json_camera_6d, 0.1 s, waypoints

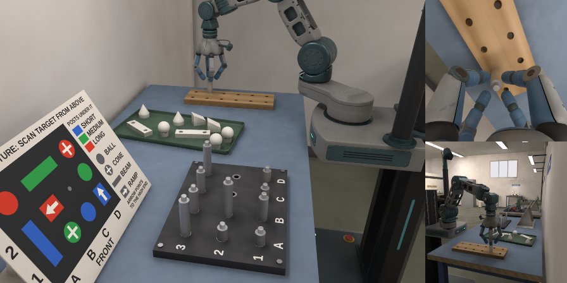R -11 -273 1515, 0 88 48, -99 6 -12, 34, tips 0 -26 157, 26 0 157, 0 26 157, -26 0 157. Base. Camera 571, 0 -88 -47
{"arm": {"position": [-0.011, -0.273, 1.515], "rotation": [0.137, 0.472, -0.871, -0.991, 0.062, -0.122], "gripper": 0.034, "thumb": [0.000, -0.026, 0.157], "index": [0.026, 0.000, 0.157], "middle": [0.000, 0.026, 0.157], "ring": [-0.026, 0.000, 0.157]}, "base": [0.000, 0.000, 0.000]}

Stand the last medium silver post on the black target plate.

{"arm": {"position": [-0.012, -0.256, 1.524], "rotation": [0.128, 0.465, -0.876, -0.992, 0.063, -0.111], "gripper": 0.034, "thumb": [0.000, -0.027, 0.157], "index": [0.026, 0.000, 0.157], "middle": [0.000, 0.027, 0.157], "ring": [-0.027, 0.000, 0.157]}, "base": [0.000, 0.000, 0.000]}
